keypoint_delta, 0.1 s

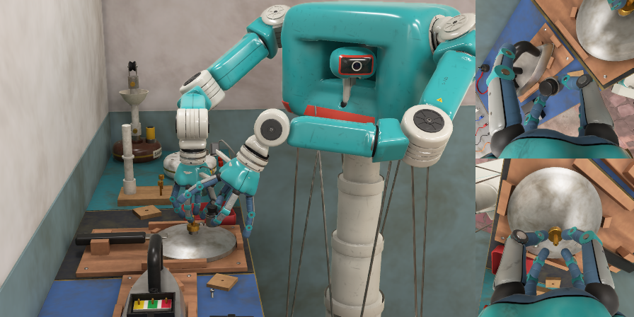R -104 526 1315, -2 100 0, -98 -1 19, 33, tips 0 -22 122, 23 0 123, 0 24 124, -22 0 123. L -47 461 1139, -53 85 -4, -10 -2 100, 22, tips 0 16 123, 75 0 122, 0 -19 123, -75 0 122. Base. Camera 617, 0 29 96, 100 0 0

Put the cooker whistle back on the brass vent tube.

R495460521514503484461495496t500486501i514500500m500513500r485500501 L500499500502501486499501515t500486493i500500499m500518491r500500500 B500500500
